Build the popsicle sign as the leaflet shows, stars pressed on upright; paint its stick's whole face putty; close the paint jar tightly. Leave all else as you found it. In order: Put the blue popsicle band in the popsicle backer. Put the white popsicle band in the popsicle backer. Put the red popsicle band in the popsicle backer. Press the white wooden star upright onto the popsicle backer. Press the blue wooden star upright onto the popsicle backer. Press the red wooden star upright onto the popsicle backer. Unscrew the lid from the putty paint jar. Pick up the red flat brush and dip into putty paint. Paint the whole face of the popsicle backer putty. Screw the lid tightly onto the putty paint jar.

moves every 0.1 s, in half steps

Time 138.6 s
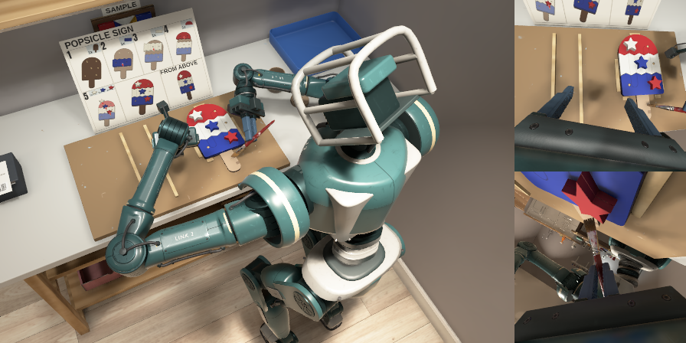C555 R511764461514531406569565532011e577751500 L457755446490587549598501520093e444727349

R486502494
R489504494
hold
hold
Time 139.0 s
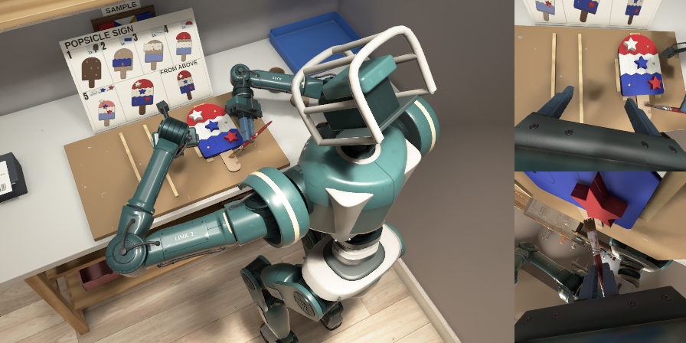C555 R509764460514531406569565532011e575750499 L457755446490587549598501520093e444727349

hold
hold
hold
hold
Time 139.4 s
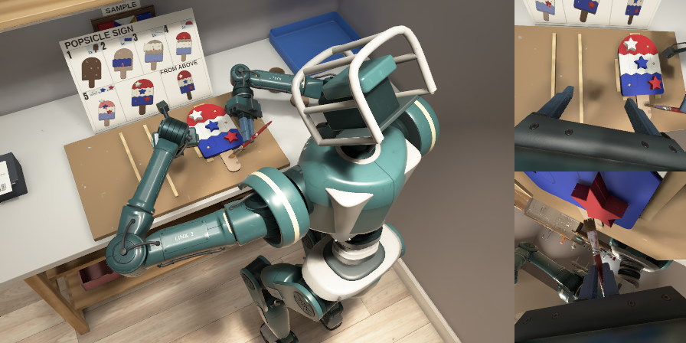C555 R509764460514531406569565532011e575750499 L457755446490587549598501520093e444727349

R501496493
R504488487
R509490480
R510498479
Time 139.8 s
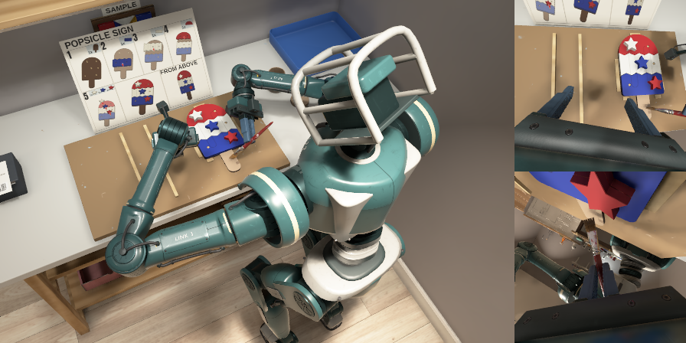C555 R510763457514532406569565532011e576751500 L457755446490587549598500520093e444727349

R507508484
R504512493
R506508500
R510504504
